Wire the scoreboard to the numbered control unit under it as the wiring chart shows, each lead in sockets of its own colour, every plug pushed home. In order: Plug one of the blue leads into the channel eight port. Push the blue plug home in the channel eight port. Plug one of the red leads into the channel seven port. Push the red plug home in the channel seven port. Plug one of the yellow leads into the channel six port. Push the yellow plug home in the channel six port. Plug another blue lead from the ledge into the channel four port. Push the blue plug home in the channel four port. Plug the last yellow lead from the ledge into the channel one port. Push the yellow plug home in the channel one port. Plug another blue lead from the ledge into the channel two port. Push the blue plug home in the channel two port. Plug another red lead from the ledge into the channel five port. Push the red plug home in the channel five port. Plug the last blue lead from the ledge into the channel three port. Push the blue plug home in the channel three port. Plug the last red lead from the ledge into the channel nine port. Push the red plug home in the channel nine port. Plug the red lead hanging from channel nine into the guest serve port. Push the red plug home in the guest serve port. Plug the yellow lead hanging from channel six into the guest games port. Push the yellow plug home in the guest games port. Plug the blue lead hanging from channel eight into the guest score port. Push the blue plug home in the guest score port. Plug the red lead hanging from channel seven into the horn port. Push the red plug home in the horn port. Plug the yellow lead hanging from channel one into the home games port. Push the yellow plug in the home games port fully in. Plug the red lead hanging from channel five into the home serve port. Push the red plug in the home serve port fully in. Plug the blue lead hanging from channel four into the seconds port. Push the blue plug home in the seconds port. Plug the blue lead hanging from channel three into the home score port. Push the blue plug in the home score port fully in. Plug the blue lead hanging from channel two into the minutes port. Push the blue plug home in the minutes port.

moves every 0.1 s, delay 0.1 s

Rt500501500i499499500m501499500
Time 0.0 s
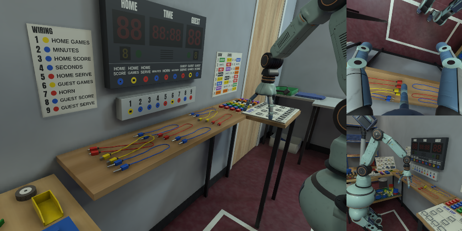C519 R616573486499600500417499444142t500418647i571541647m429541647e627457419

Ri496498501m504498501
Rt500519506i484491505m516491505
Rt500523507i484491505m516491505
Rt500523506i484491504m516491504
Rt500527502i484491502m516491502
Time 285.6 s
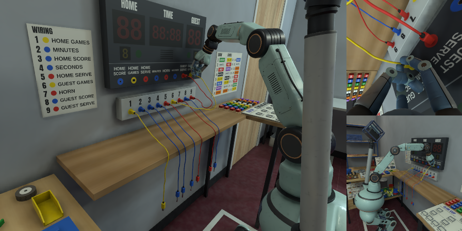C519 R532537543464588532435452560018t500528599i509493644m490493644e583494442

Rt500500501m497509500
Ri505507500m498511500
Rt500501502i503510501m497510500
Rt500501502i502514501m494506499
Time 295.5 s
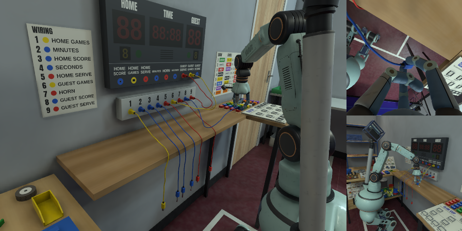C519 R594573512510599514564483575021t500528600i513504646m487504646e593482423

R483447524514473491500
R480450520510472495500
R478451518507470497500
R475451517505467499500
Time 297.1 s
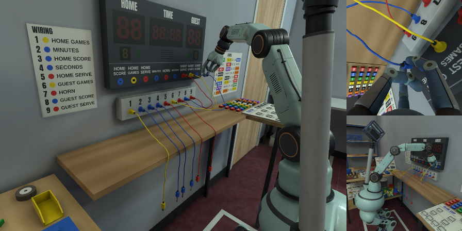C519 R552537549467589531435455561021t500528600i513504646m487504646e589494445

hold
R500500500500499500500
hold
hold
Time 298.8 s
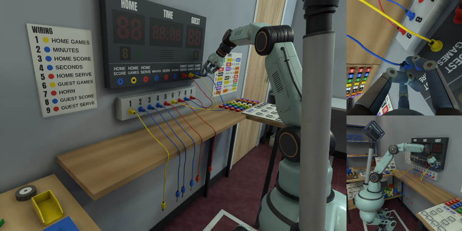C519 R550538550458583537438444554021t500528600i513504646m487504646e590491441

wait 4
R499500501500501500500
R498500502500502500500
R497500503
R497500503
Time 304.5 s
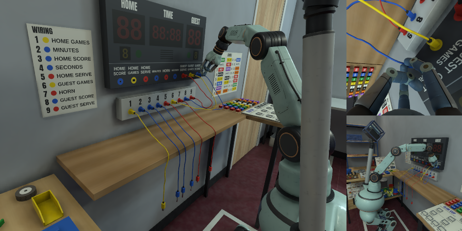C519 R549537551464588532435452559014t500528601i508503647m492503647e589496447

R493502507
R490502510
R489502511t500501501i496504499m503504499
R487502512t500501502i494510500m505511500
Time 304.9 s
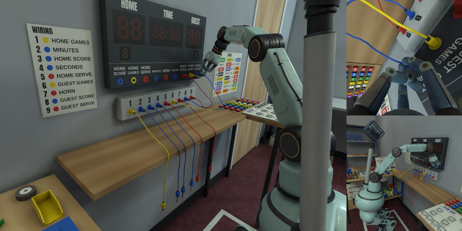C519 R547537553464588532435452559014t500527600i508497645m492497645e588498450

R486502513t500501502i496511501m502512501
R489502510t500500501i497512502m501513502
R493502506t500499498i498512502m500514503
Ri499513503m497515505
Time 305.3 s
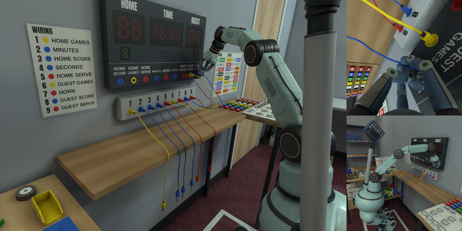C519 R544536556465588532435453559017t500528602i509494644m492494643e587503455

hold
hold
hold
hold
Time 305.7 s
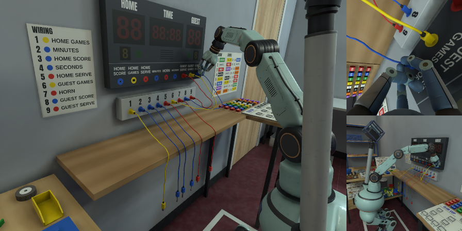C519 R545536556465588532435453559016t500527600i510494643m492495643e586503455

Rt500501501i507504501m491505502
Rt500501502i507504500m493504500
Rt500501502
Rt500500501i504508500m495507500
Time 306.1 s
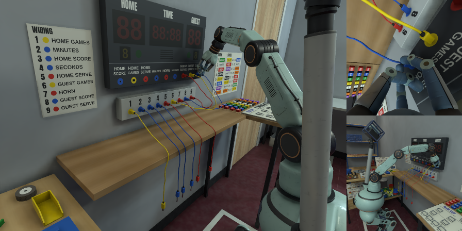C519 R544537556464588532435452559021t500528601i512492641m488495642e586503455

Rt500499498i501513500m493506500
Ri501513500m491506502
Ri504511501m489505503
Ri510507503
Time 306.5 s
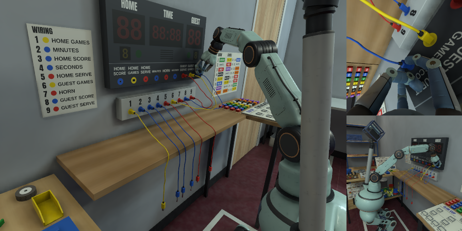C519 R543537557464588532435452559026t500528600i516503641m480502643e586503455

Ri515502503
Rt500500501i507501503m500504501
Ri500502502m502506501
Rt500501502i496503502m503506501
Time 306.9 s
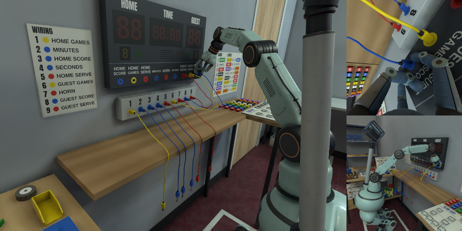C519 R543537557464588532435452559040t500527600i528509645m473506645e586503455

Rt500501502m502504501
R501497499i498502501
R504493496500501499500m501501500
R510490490498501496500i499501500m501501500
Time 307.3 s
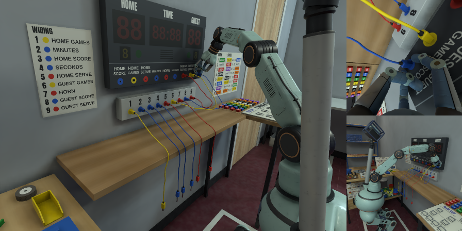C519 R543537557464588532435452559039t500528602i524512647m476512647e586503455

R517490482496501493500
R525493472493501489500
R532497463491502485500
R535502458490501481500
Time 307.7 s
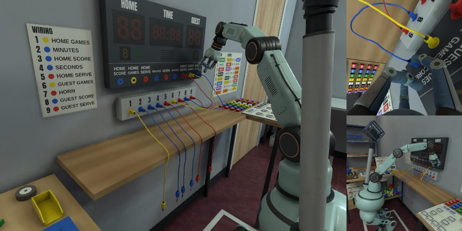C519 R550533549473592527432462562039t500528602i523513647m477513647e587499451

R535507455490500478500
R533512452490499475500
R530516451491498474500
R524522450492495472500
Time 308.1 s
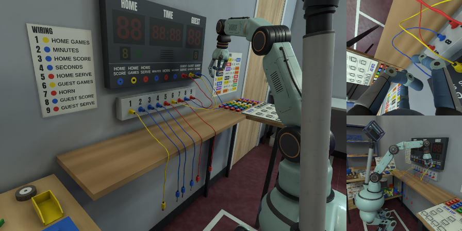C519 R566536529503599514425493566039t500529602i523513647m477513647e587490438

R518527450493492472500
R513532451494489471500
R508536453495487471500
R502541456497484472500
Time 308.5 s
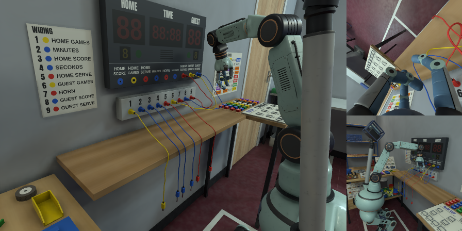C519 R575547507541591507423530556039t500528602i523513647m477513647e586484424

R497545458498482474500
R493548462498480477500
R491551465498478478500
R488554468498475480500
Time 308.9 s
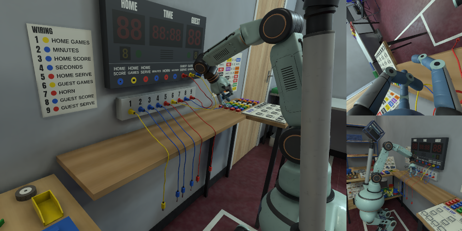C519 R576565490569570519429561534039t500529602i523513647m477513647e583483418

R487555471498474483500
R486558475498473485500
R484560478497472486500
R484561482496472488500
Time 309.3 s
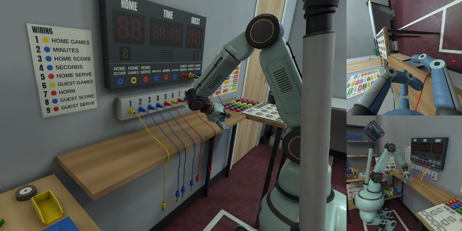C519 R571589478573550546441580507039t500529602i523513647m477513647e570489421

R484562486494472490500
R485562490493471491500
R483564496492471492500m498512501
R486563500491474492500m496508501
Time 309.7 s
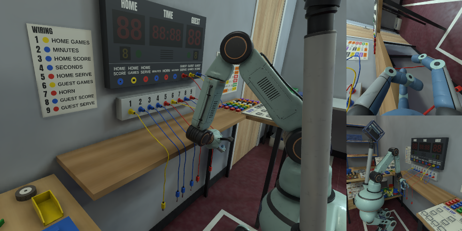C519 R564614472555543571458588479036t500529602i523513647m479510646e550503423

R489560502491476494500m498502500
R493554506492480496500m500498500
R496551511493484497500
R499541514496490499500m501498500
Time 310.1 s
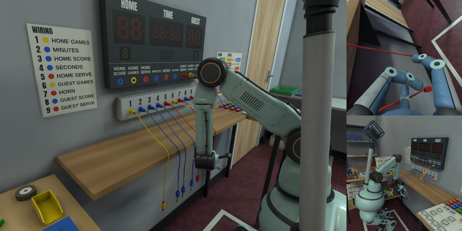C519 R559641473533548581479588456040t500529602i523513647m476516647e535524429

R502532515498495500500
R503522512
R502513508
R501506504
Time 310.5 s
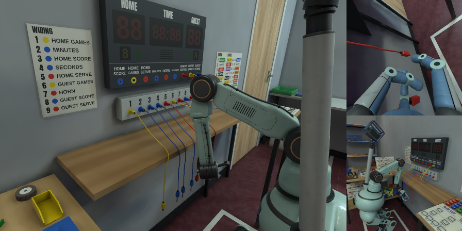C519 R559656479526551582485586451039t500528602i523513647m477514647e532538437

hold
hold
hold
hold
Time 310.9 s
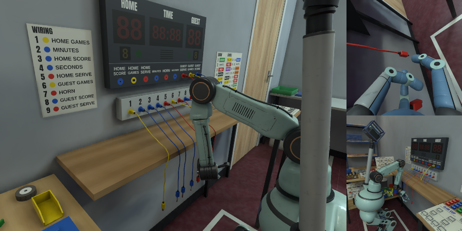C519 R559657480526551582485586451039t500529602i523513647m477514647e532539438

hold
hold
hold
hold
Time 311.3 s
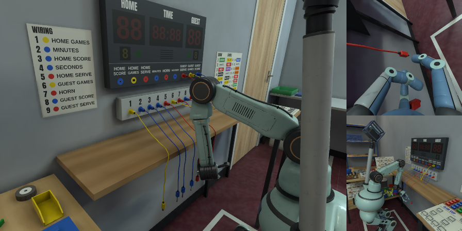C519 R559657480526551582485586451039t500528602i523513647m477514647e532539438

hold
R501503506499500500500
R502506512498500500500
R504508518498500500500
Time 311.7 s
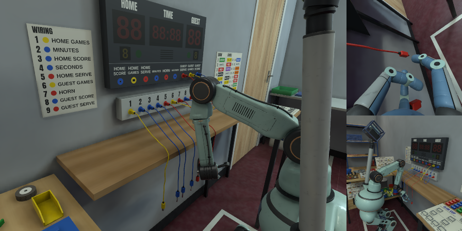C519 R559658481525552582485586451039t500529602i523513647m477514647e533539439

R504508521498499501500
R505505520
R505502516
R503501511
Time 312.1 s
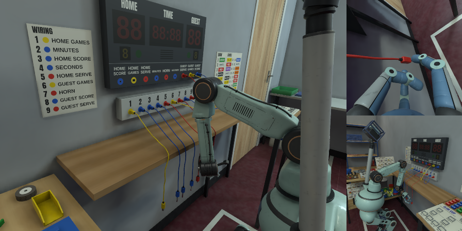C519 R561661489525554580484584448039t500529602i523513647m477514647e537540446

R502500507
hold
R500500501
hold
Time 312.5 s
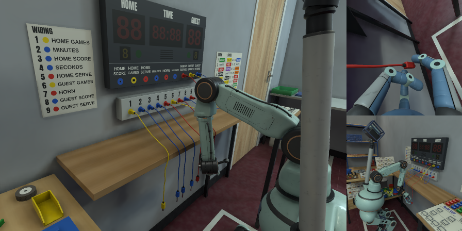C519 R562661492525554580484584448039t500529602i523513647m477514647e539540449

hold
Ri492495500m508495500
Ri490495499m509494499
Ri490494498m510494498
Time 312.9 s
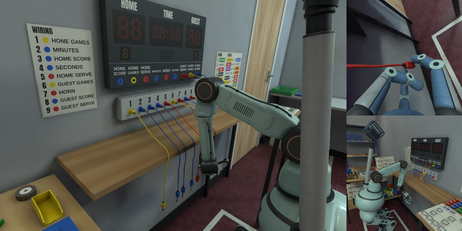C519 R562661492524554580484584448034t500529602i520512647m480512647e539540449

Ri489494496m511494496
Ri489494496m511494496
Ri488494495m511494496
Ri489496495m512496495
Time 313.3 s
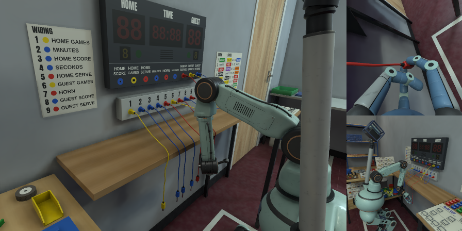C519 R562661492524554580484584448022t500528602i514505646m487505645e539540449

Ri489498495
Rm511499496
hold
Rt500499498
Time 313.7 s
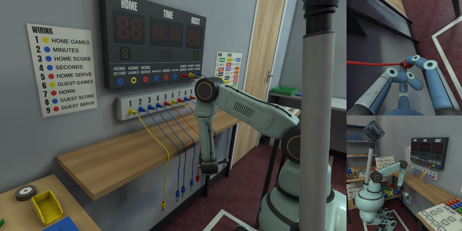C519 R562661492524554580484584448021t500528602i514504646m487504646e539541449

hold
R501499500
R501496497
R501491494
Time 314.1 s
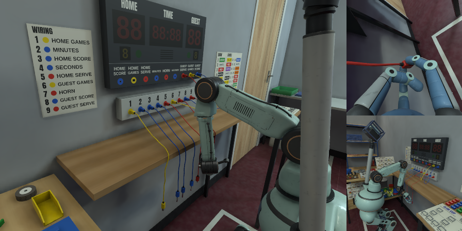C519 R562660492524554580484584448021t500528600i514504646m487504646e539540449

R502481491499501500500
R504471489498503500500
R507458488496504501500
R510448488495505502500
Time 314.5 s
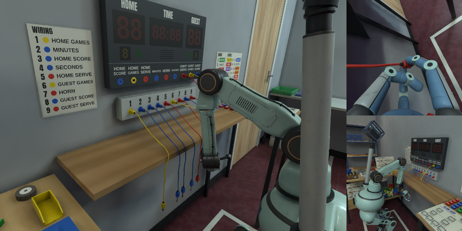C519 R564651488526556579482583447021t500528600i514504646m487504646e540532445

R512440489493507503500
R513437491491508503500
R514434492490509503500
R514436492490509503500
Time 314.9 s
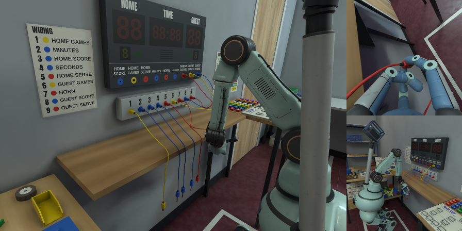C519 R569625483530566569473575440021t500527600i514504646m487504646e558502433

R511441493490508504500
R509444495489508505500
R504450497488508505500
R497454499487508506500
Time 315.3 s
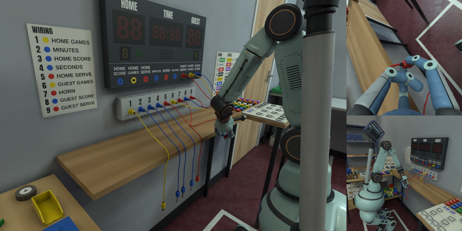C519 R573601479531578555460563433021t500528600i514504646m487505646e585481414

R488458502486508508500
R481459505483509511500
R476458507481509513500
R471455508479510516500
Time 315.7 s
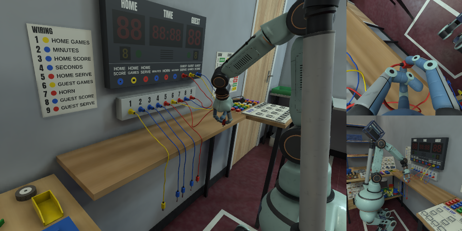C519 R566583480525591532444541428021t500527600i514504646m487505646e596477404

R468453508478511519500
R466451508478512521500
R467451506479514522500
R469453503481516522500
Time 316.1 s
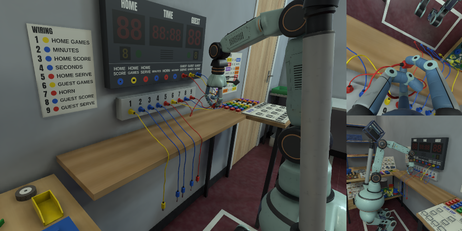C519 R552563482499600501426500433021t500528600i514504646m487505646e594478407

R471454500484518522500
R472456498486521522500
R473459497488523522500
R474462497491525520500
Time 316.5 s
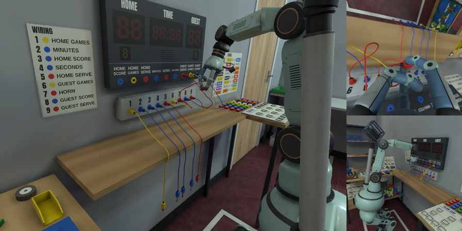C519 R538543482465592485417462460021t500528600i514504646m487505646e592479411

R473470500494527516500
R473480504496527511500
R472490509498528506500
R472497513500529501500
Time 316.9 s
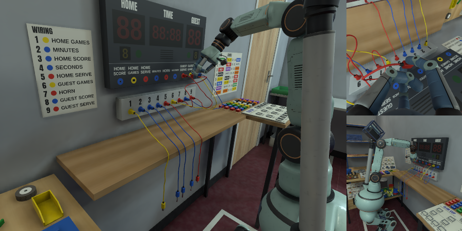C519 R526531483443582497418443497021t500528600i514504646m487505646e595478405

R473503515500529497500
R474506516499528495500
R474507517499527495500
R473507517499525495500
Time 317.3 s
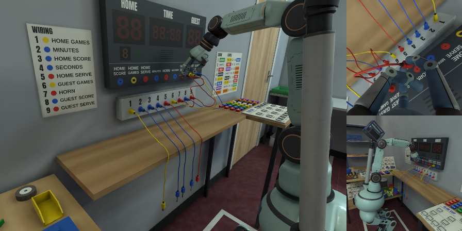C519 R515533490451585519421448532021t500528600i514504646m487505646e594478406

R474507516499522496500
R477507516499519497500
R481507514499514498500
R485506511499509499500
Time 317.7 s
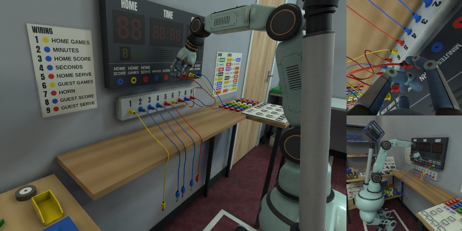C519 R504536498464589530431454556021t500527600i514504646m487505646e587481414

R490504508
R494503505500502500500
hold
R499501501
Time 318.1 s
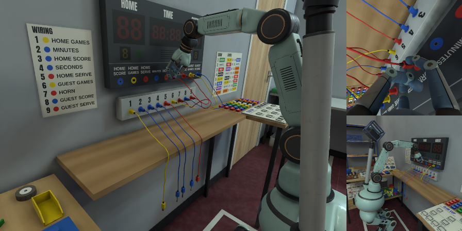C519 R501538501467589531434455560021t500528600i514504646m487505646e582483418

hold
R500500500
hold
hold
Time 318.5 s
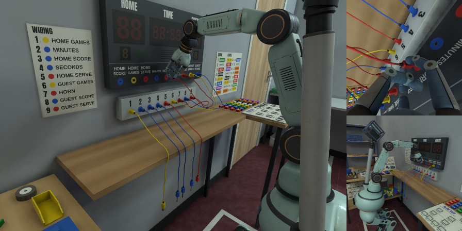C519 R501538501467589531434455560021t500528600i514504646m487505646e582483419

hold
R500499500
hold
hold
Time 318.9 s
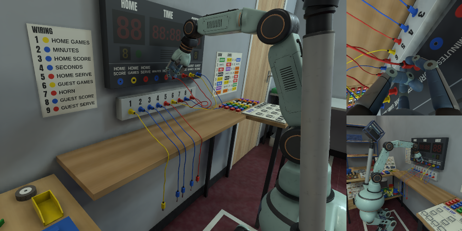C519 R501537501467589531434455560021t500527600i514504646m487505646e582483419

hold
hold
hold
hold
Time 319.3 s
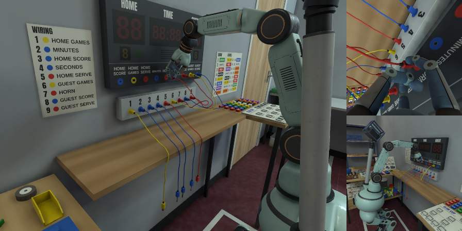C519 R501537501467589531434455560021t500528600i514504646m487505646e582483419

hold
hold
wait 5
R497501501502502502500
R495502503503504504500
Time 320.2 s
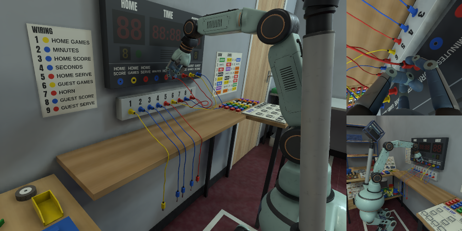C519 R501537501467589531434455560021t500528600i514504646m487505646e582483419

R495502503502503503500
R496501503
R497500503
R497500503
